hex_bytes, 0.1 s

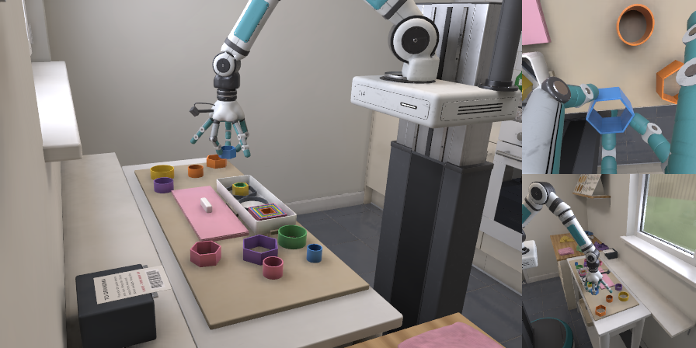R -95 390 1318, 0 100 0, 60 0 80, 49, tips 0 -33 147, 108 -35 133, 19 26 147, -19 26 147, -107 -35 134. Base. Camera 496, 1 34 94, 100 -2 0

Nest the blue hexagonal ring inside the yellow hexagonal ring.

7777707F97FC7FE66BC8C8008008008178087EF800800800800800800800800800800800800
